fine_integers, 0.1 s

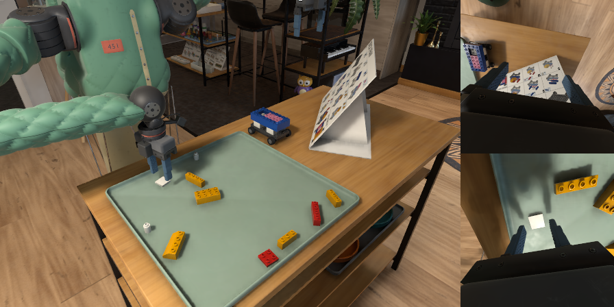R 573 -98 44, 0 0 -100, 95 30 0, 48. L 438 600 300, 0 0 -100, 0 100 0, 110. Base. Camera 1260 -321 558, -69 46 -55, 57 82 -3
57320,-9754,4423,18552,25353,43,4768,43779,60007,30041,2,-31395,32,11000,0,0,0

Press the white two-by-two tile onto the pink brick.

57234,-9797,2798,18554,25346,43,4768,43800,60033,30017,1,-31383,44,11000,0,-2,4
